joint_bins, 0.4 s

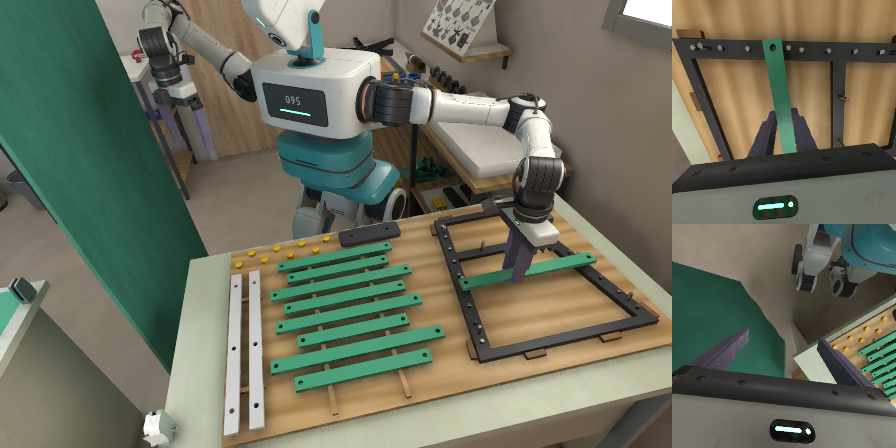R joints -12 130 39 124 -46 84 -130, 311 -250 266, 0 0 -100, 0 100 0, 128. L joints 106 121 -101 107 -97 95 -61, 200 608 61, 0 0 -100, -73 -68 0, 27. Torso joints 265. Base. Camera 872 643 724, -61 -47 -64, -54 84 -10

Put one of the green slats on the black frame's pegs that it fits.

128 128 128 128 128 128 128 255 127 128 126 128 127 125 128 0 128 128 128 128
